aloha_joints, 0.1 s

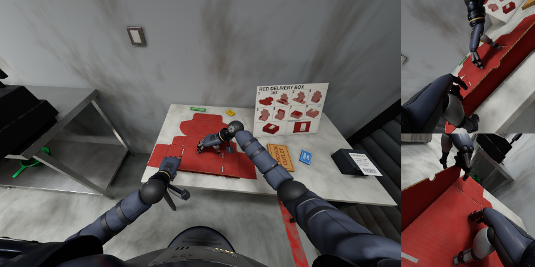R joints 38 13 -40 75 62 -74 -53, 538 -18 20, 0 0 -100, 9 100 0, 96, tips 17 -7 123, 21 104 125, 6 104 127, -13 105 122, -28 103 103. L joints -5 33 -39 131 -17 -64 39, 416 138 53, 33 7 -94, -92 24 -30, 44, tips 16 -7 120, 15 -89 123, 6 -44 74, -10 -40 66, -21 -39 60. Torso joints 737. Base. Camera 128 5 645, 66 4 -75, 6 -100 0
[-0.088, 0.584, -0.677, 2.282, -0.303, -1.122, 0.687, 0.46, 0.016, -0.007, 0.120, 0.015, -0.089, 0.123, 0.006, -0.044, 0.074, -0.010, -0.040, 0.066, -0.021, -0.039, 0.060, 0.657, 0.228, -0.706, 1.307, 1.075, -1.296, -0.924, 1.00, 0.017, -0.007, 0.123, 0.021, 0.104, 0.125, 0.006, 0.104, 0.127, -0.013, 0.105, 0.122, -0.028, 0.103, 0.103, 0.737, 0.000, 0.000, 0.000]

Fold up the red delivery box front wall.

[-0.152, 0.675, -0.574, 2.301, -0.232, -1.003, 0.796, 0.52, 0.017, -0.002, 0.125, 0.015, -0.092, 0.126, 0.006, -0.044, 0.075, -0.010, -0.040, 0.067, -0.021, -0.040, 0.060, 0.648, 0.306, -0.677, 1.368, 1.108, -1.343, -0.929, 0.99, 0.016, -0.010, 0.124, 0.021, 0.104, 0.125, 0.005, 0.104, 0.127, -0.013, 0.105, 0.122, -0.028, 0.103, 0.103, 0.737, 0.000, 0.000, 0.000]
